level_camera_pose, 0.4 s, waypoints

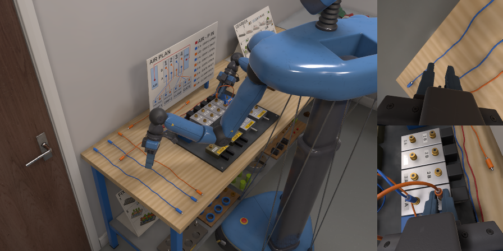R 186 1195 1618, -46 71 -54, -76 0 65, 11. L -151 1163 1058, -18 91 -36, 11 39 92, 23. Base. Camera 1279, 1 66 75, 100 -2 0
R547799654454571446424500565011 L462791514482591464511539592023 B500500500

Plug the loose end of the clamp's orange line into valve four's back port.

R546801654454571446424500565000 L462791514482591464511538592023
